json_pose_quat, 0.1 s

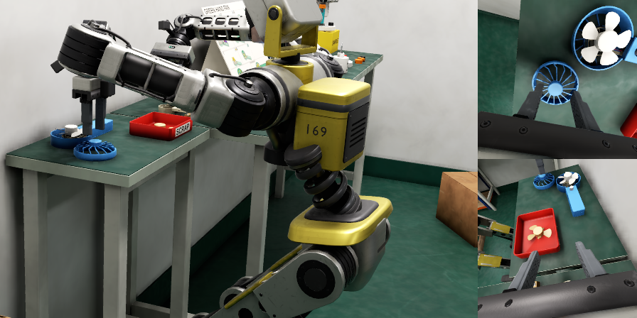R 510 -227 909, -10 76 -64, 99 14 1, 60. L 443 149 867, 0 0 -100, 14 -99 0, 46. Base. Camera -575 1468 1300, 42 -86 -29, -89 -46 6
{"right": {"position": [0.510, -0.227, 0.909], "rotation": [0.317, -0.594, -0.684, -0.279], "gripper": 0.060}, "left": {"position": [0.443, 0.149, 0.867], "rotation": [0.001, 0.998, 0.069, 0.002], "gripper": 0.046}, "base": [0.000, 0.000, 0.000]}

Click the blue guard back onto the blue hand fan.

{"right": {"position": [0.510, -0.228, 0.909]}, "left": {"position": [0.440, 0.151, 0.867], "rotation": [0.000, 0.998, 0.069, -0.001]}}
